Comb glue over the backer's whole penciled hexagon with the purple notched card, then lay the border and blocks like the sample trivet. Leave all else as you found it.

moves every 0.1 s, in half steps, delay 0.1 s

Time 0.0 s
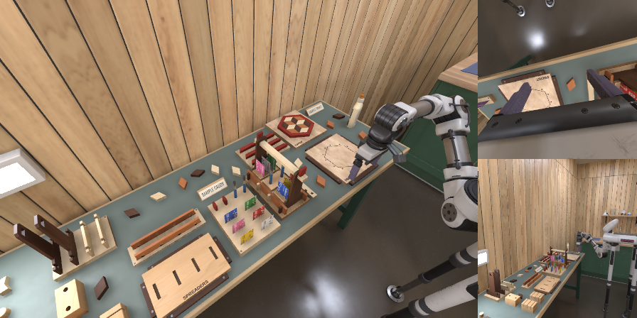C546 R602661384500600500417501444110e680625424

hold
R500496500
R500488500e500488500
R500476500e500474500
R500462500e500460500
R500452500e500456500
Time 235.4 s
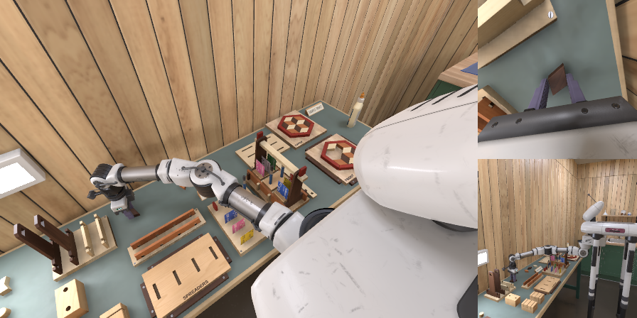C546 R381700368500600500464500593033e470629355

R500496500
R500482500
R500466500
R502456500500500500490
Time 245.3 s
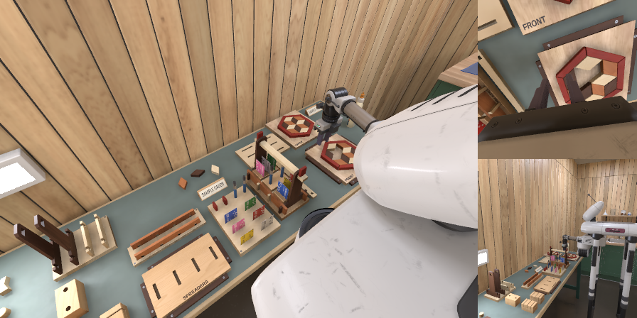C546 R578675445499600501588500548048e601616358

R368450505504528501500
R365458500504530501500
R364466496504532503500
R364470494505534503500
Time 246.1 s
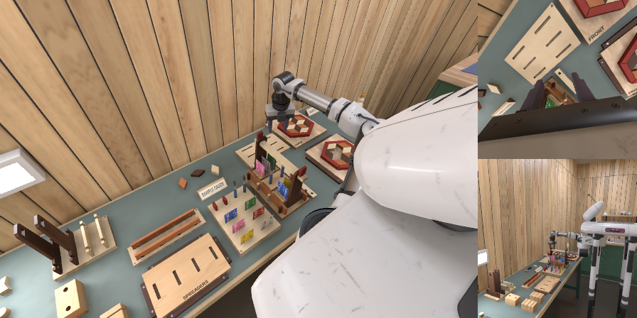C546 R524660444500600508600500506054e581606371

R362490484506536501500
R363496480506536501500
R364498478504536499500
R362502475504536499500
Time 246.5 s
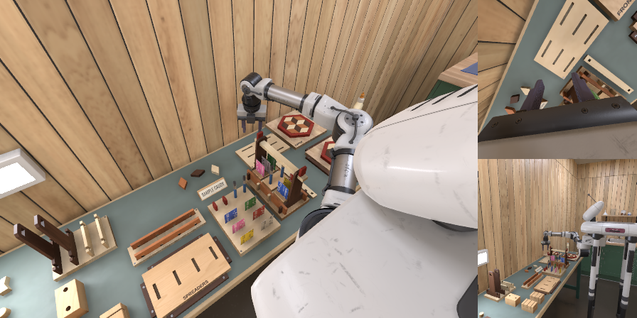C546 R497658440502599511598500481054e564603378

R363508473504534499500
R365514472504532499500
R368520468504530499500
R371530463504530499500
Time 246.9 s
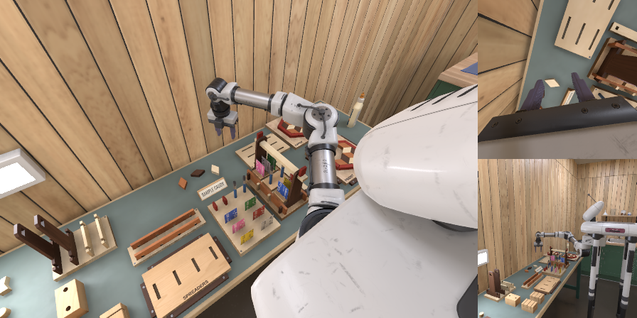C546 R467661433507599513590500457054e542603382

R378542458504526499500
R387554452504524499500
R414564453502518500500
R442568457502514500500
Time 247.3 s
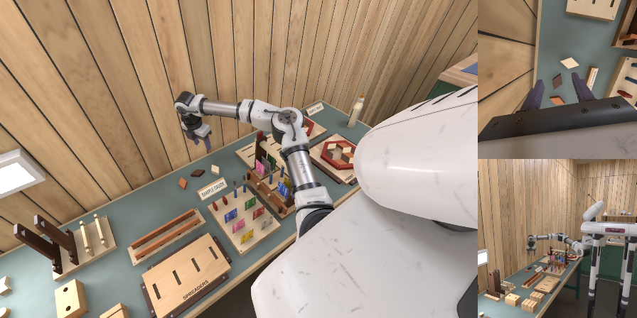C546 R446669425510599514582500443054e523607382

R472558470502508500500
R488542479502504500500
R498522489500502500500
R501508496
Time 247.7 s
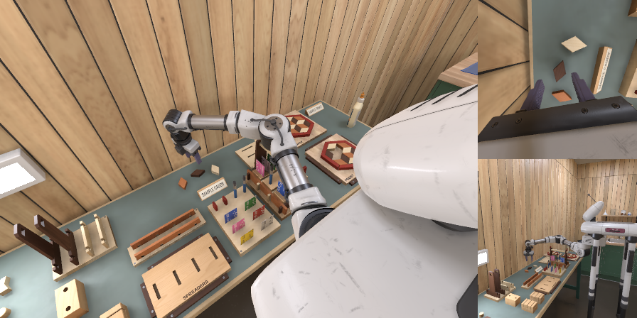C546 R441680420510598514579501439054e520611382

hold
hold
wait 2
Re497482495
Re490460490
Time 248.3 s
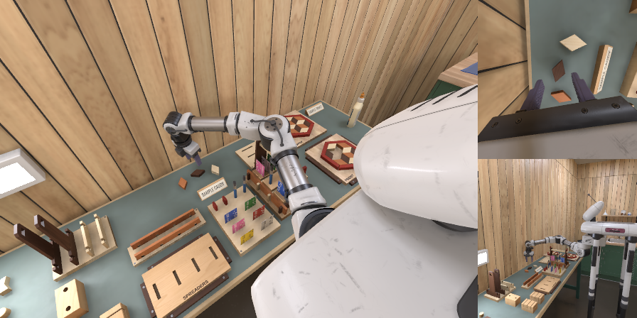C546 R441680419511598514579500439054e520610382

R498498500e487446483
Re482444480
R498498500e482448478
Re480456479
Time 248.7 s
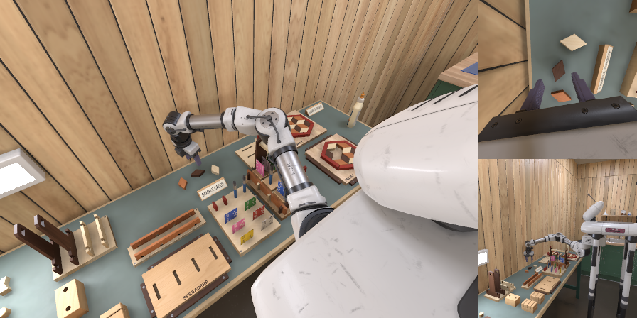C546 R441680419511598514579500439054e516600378

R500498502
hold
hold
hold
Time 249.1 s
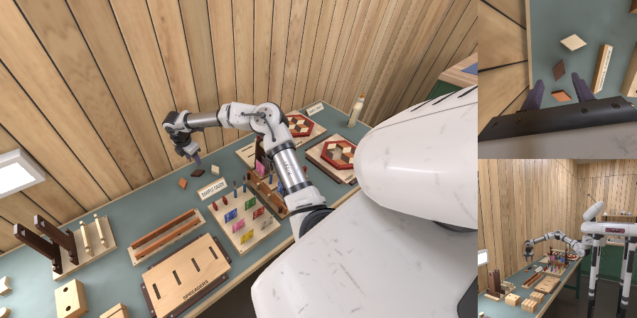C546 R441680419511598514579500439054e514597377

R502508500
R504516499e513514507
R504530499e512528513
R502540500e508532512
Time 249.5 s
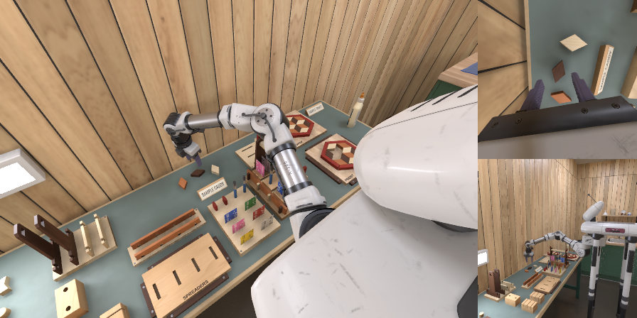C546 R441683419511598514579500439054e516600378

R500554500
R500558500
R500556500
R502548500
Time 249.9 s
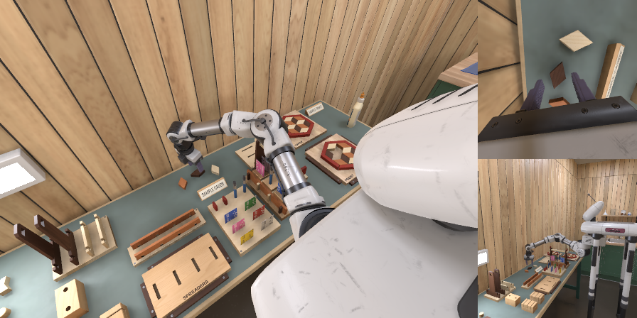C546 R441693419511598513579500439054e515606380

R500536500
R500524500
R500512500
hold
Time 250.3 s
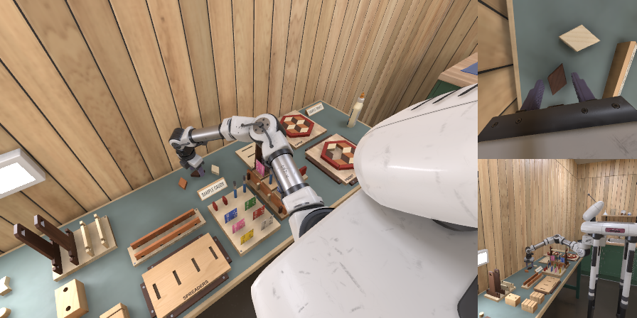C546 R442699419511598514579500439054e514609380

hold
R500500502502500500471
hold
R500500500500500500500
hold
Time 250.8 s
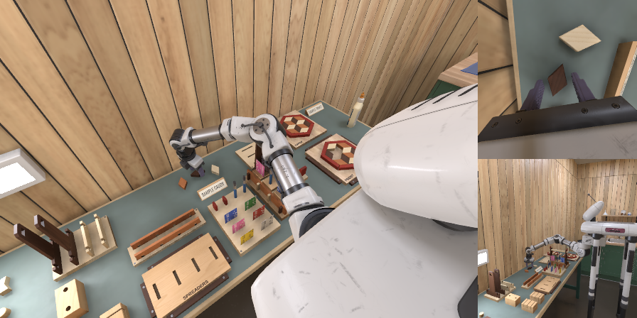C546 R441699420511598514579501439053e514609380

hold
hold
R500498500
R500482500
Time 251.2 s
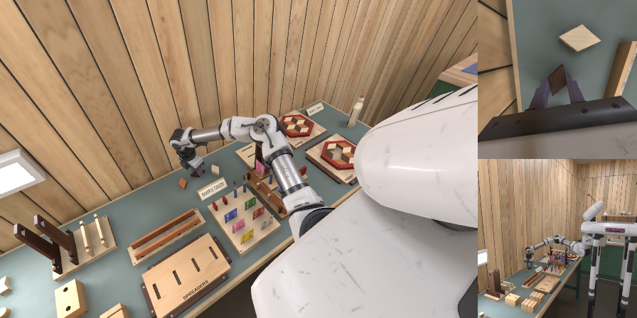C546 R442699419511598514579500439033e514609380

R500466500500500500490
R500454500
R500456500
R500472500
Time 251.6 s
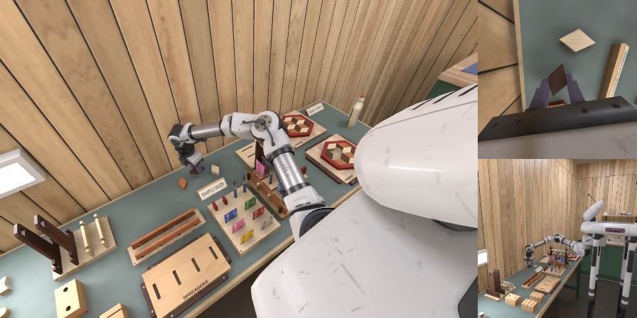C546 R442691419511598514579500439033e515605380

R500490500
hold
hold
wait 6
R501486504500498500500
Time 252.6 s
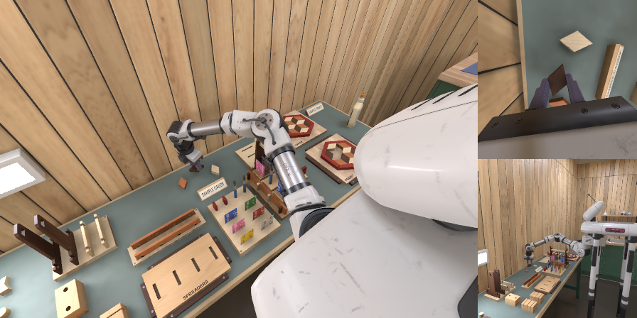C546 R442690419511598514579500439033e515604379

R504468511
R514440523500494500500
R528422532500490500500
R555410542500484500500e559472502
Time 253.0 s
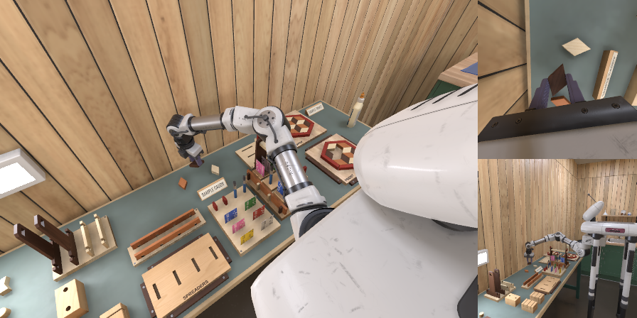C546 R444680423510598515581500442033e518600379

R582410546500482500500e585478505
R606422549500478500500e607490508
R619436545498476500500e613498505
R628452543498474500500e616506500
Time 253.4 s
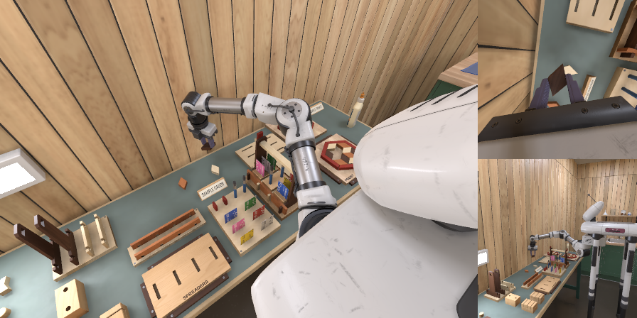C546 R463664433507598516589501455033e538597380

R630460541500472500500e613496489
R635468538500472500500e610494480
R636474534500470498500
R638484533500468498500
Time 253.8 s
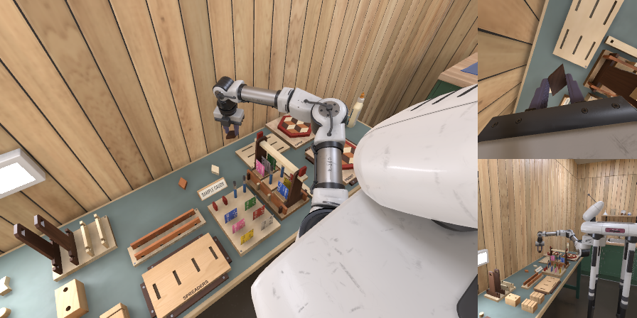C546 R489657441504598517596501473033e560596377

R639490531500468500500
R641494529498468500500
R641498527498468500500
R640502525500466498500
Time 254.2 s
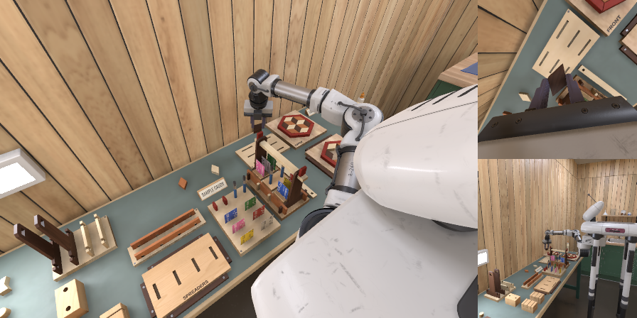C546 R517655447500599517600500495033e578598370

R640508523500466500500
R641512521500466500500
R641516521500468500500
R639520519500468498500
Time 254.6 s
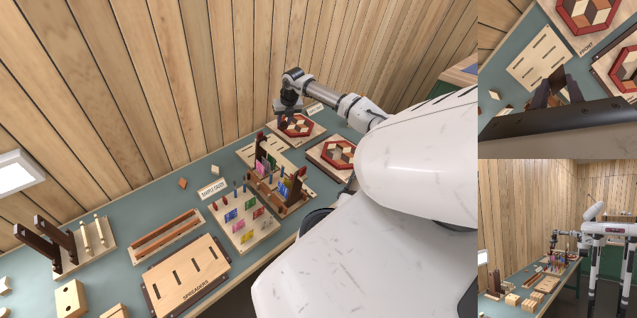C546 R545658452496598517598501518033e592603363

R640522515500470498500
R638528512500470500500
R639534511500472500500
R636542506500472500500
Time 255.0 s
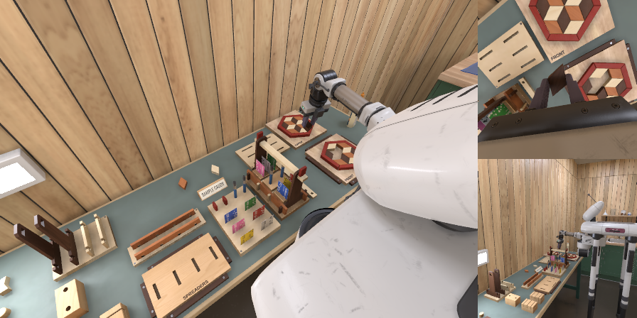C546 R573663455493598516593501538033e600609358

R633550501500474498500
R628560496500476498500
R619570490500480498500
R596576481500484500500
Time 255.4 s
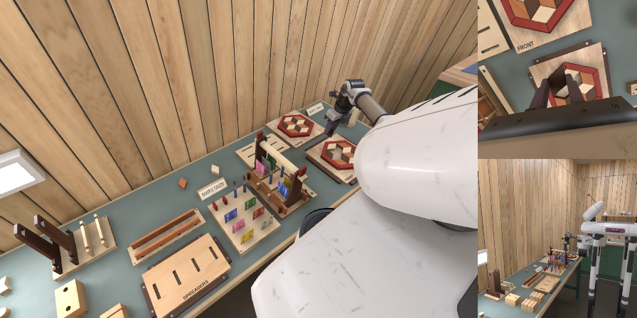C546 R601676454490598514584500554033e604618355

R568576475500486500500
R537562477
R515546485500496498500
R504524493
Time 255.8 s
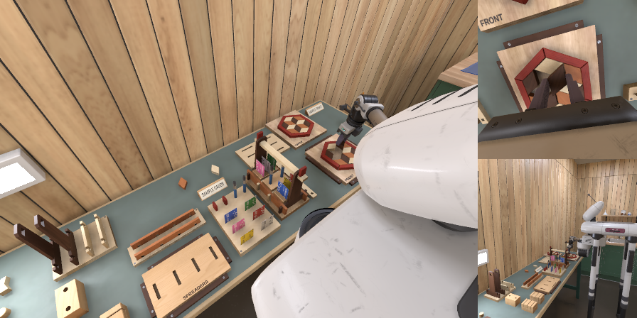C546 R608687450490598514582500558033e608625352

hold
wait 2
R498502502
R496504501
R496508501
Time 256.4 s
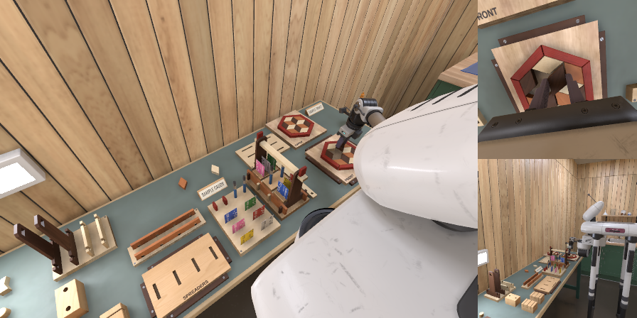C546 R608688450490599514581500558033e608625351

R498510500
R500512500
R502512500
R502514502
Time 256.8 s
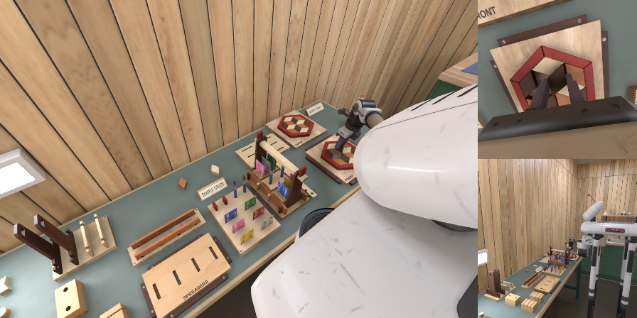C546 R608690450490598514582500558033e608626351

R502516502
R500512502
R498504498
R496502497500500500510
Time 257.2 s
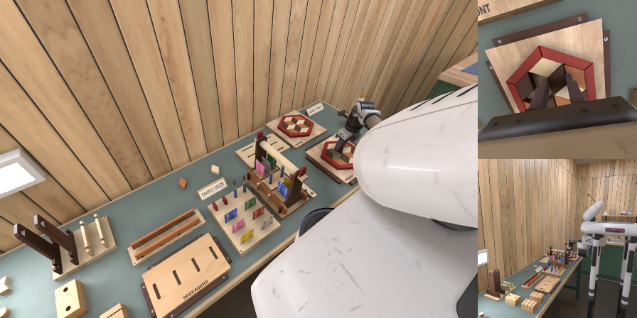C546 R608693450490599514581500558033e608628352

R498500498500500500506
hold
hold
hold
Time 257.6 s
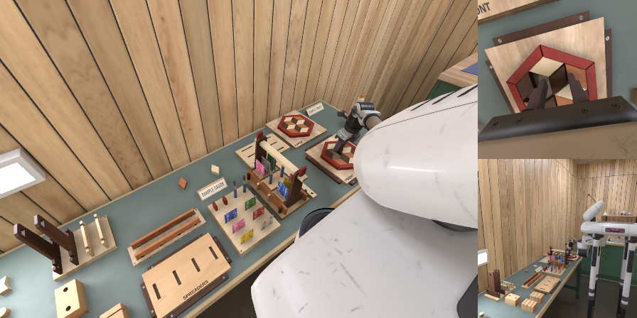C546 R607693450490599514581500558039e608627351

R498496498
R497496495500500500461
hold
hold
hold
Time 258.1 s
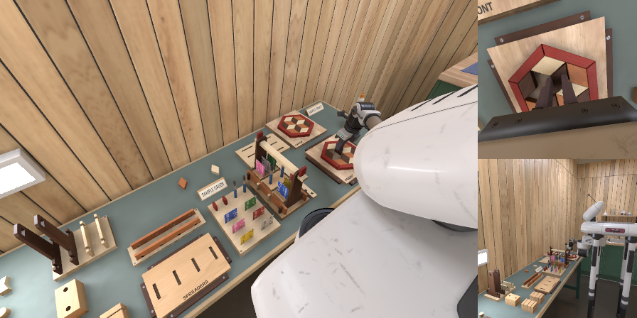C546 R607692449490599514581500558003e609627351

hold
hold
R500502500
R500508500
R502510500
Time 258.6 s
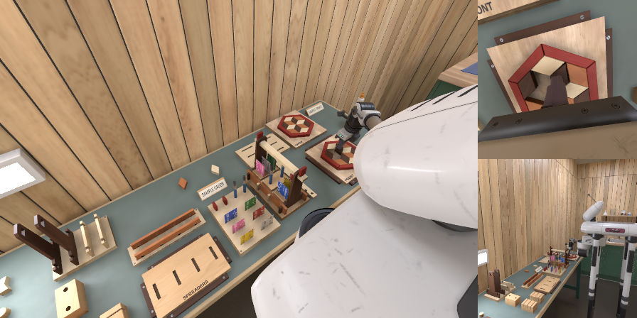C546 R607693449490599514581500558000e609627351

R503508505
R507504508
R506504511
R504504511
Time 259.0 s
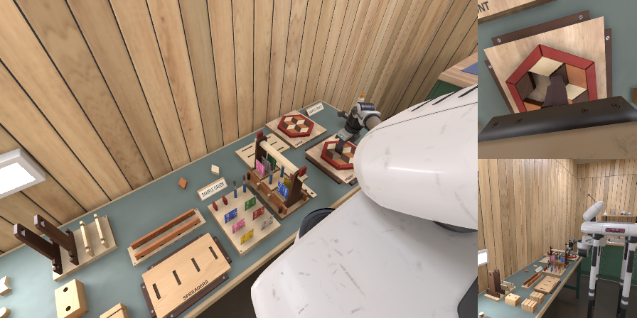C546 R608693451490599514581500558000e607628352

R502504509
hold
hold
R500502500
R500488502
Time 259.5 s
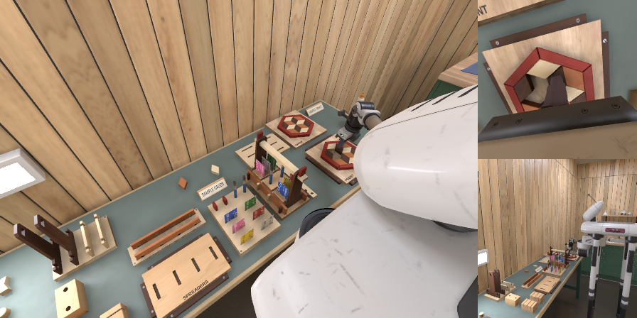C546 R608693451490599514581500558000e606628353

R495470505500500500540
R480442518500502500540
R458422526500504500540
R425416527498508500540
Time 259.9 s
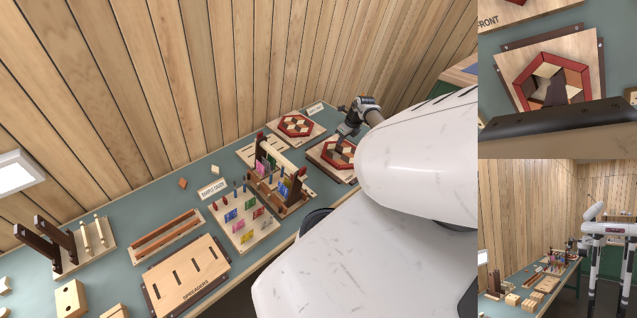C546 R603681455491599514583500556003e604623356

R395420521498510500540
R373432510496512497540
R365442502496512497529
R360456495496514499500
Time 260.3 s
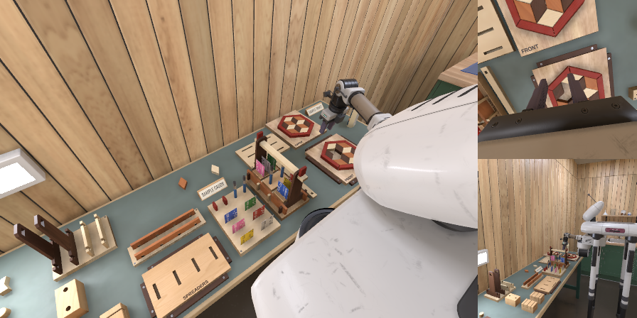C546 R578668456493599513587500549054e599614359

R359464491496514499500
R358470487496514499500
R356476484494516499500
R355482482494516499500
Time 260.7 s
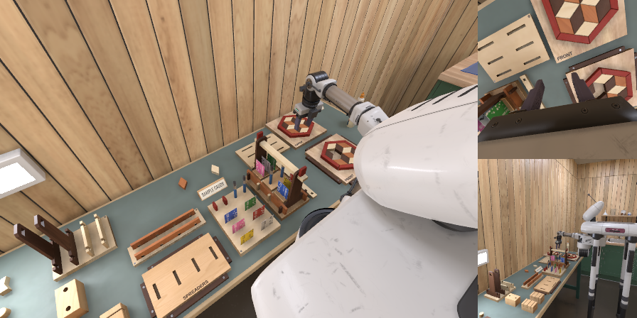C546 R549663453496599510592500540054e592608364

R355488478494516499500
R354490476496516499500
R354496474496518499500
R355500472494518499500
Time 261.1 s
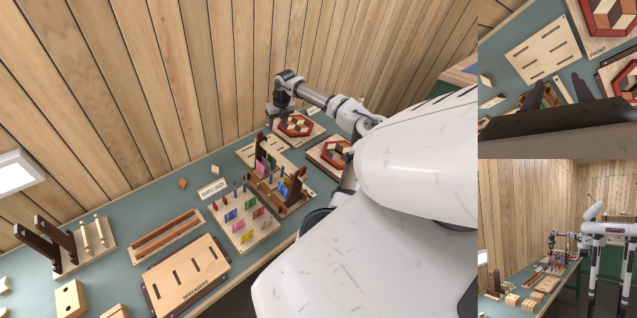C546 R524661449497600508595500530054e580604371

R357506468494516499500
R358510466494516499500
R359516462496516499500
R360524458496514499500
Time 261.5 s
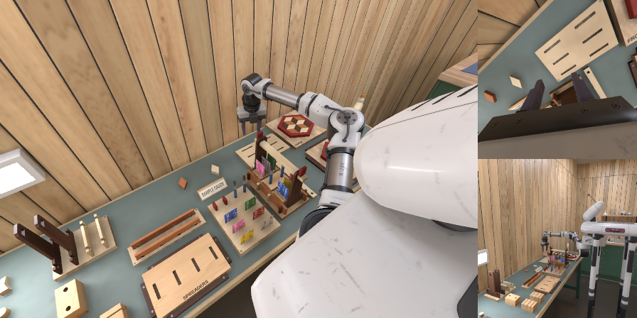C546 R496663442499600504598500519054e563603378

R364532455496512501500
R369546452496512501500
R382558449496512499500
R407568448498510500500
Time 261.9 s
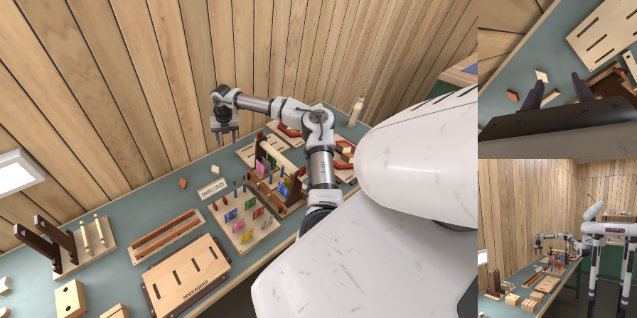C546 R467673431500600501600500510054e546607383

R436572452
R467562462500504502500
R487546475
R498524489
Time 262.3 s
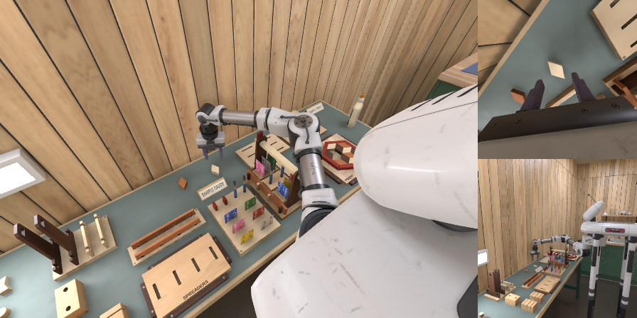C546 R461684424500600501600500507054e542612384

hold
hold
hold
Re496490499
Re489464494
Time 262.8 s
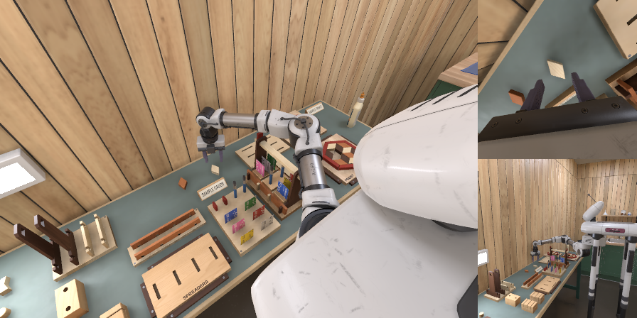C546 R461685424500600500600500507054e542612384

Re480444490
R498498500e475436484
Re471440484
Re469442481
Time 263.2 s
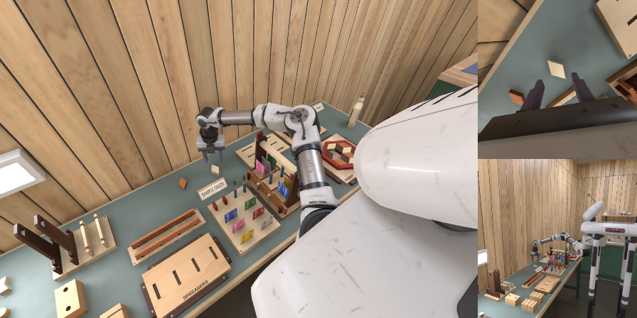C546 R461685423500600500600500507054e537601381

R500498502e473454484
Re482472490
hold
hold
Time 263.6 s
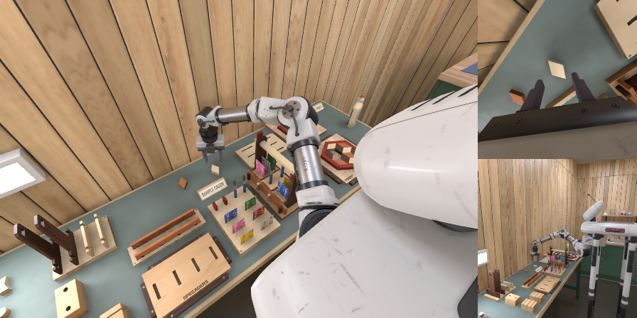C546 R461685424500600500600500507054e534594379

hold
R500508500
R500518500e505520507
R500534500e510536512
R502546500500502500500e513550517
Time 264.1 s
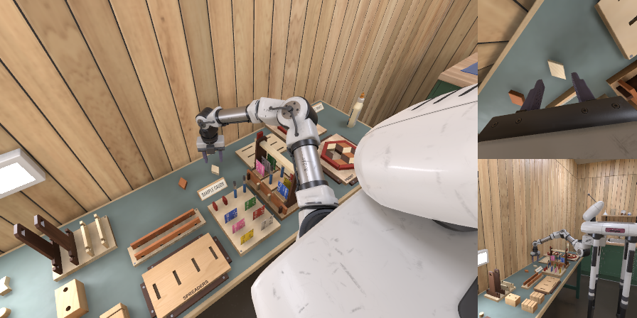C546 R461687424500600500600500507054e534598380

R502550500e511552517
R500548500500502500500e503544513
R500540500
R500528500
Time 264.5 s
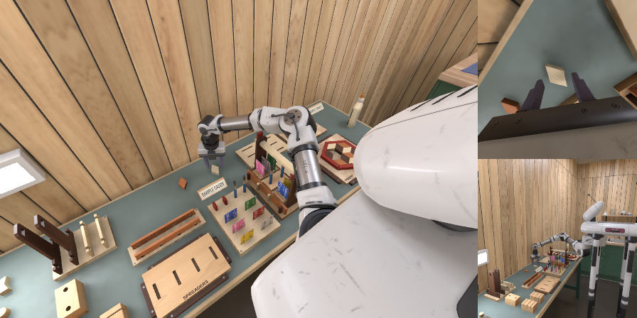C546 R461698424500600500600500506054e535606383

R500514500
R500506500
hold
R502500500500500500472
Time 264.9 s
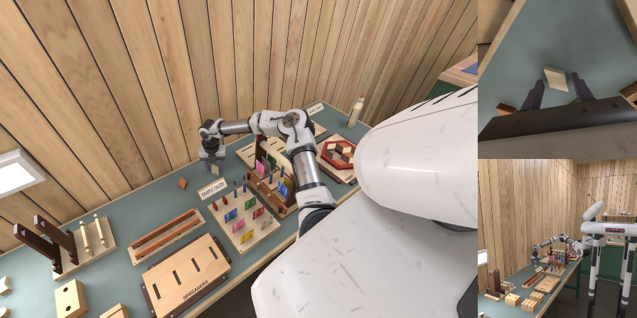C546 R461700424500600500600500506054e535607383

hold
hold
hold
hold
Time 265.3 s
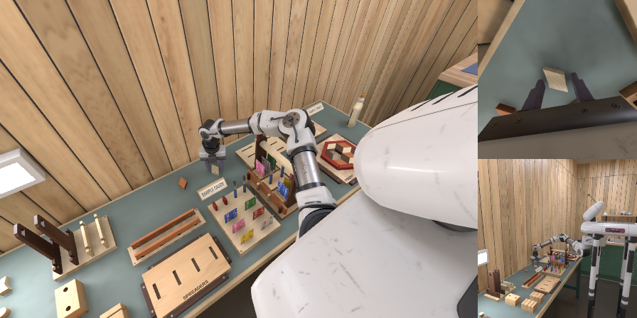C546 R461699424500600500600500506037e535607383

hold
R500498500
R500482500
R498466500500500500490
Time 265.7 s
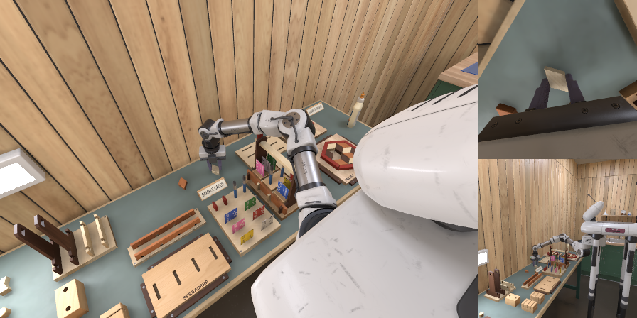C546 R461698424500600500600500506033e536607383

R500454500
R500458500
R500472500
hold
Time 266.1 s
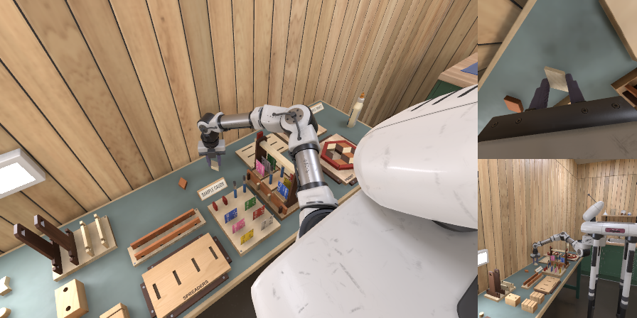C546 R461691424500600500600500506033e537603382

hold
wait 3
R501484504500502500500
R504466511500504500500
R512440521500508500500
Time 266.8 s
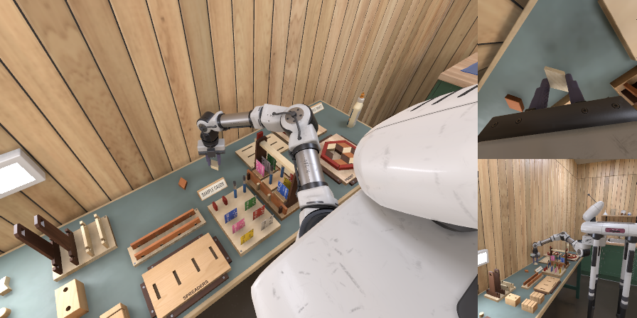C546 R461689424500600500600500505033e537601381

R527424528500514500500e520480494
R553412538500522500500e542480492
R581410541500528500500e565490493
R606422540498532500500e580494490
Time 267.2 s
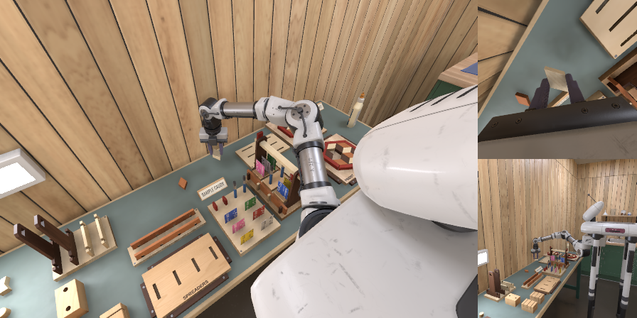C546 R469673430500600500600500494033e544597380

R621440535498536500500e588502488
R632456532498540500500e590494480
R636468526500542500500e592504478
R638478523500544500500e589504474
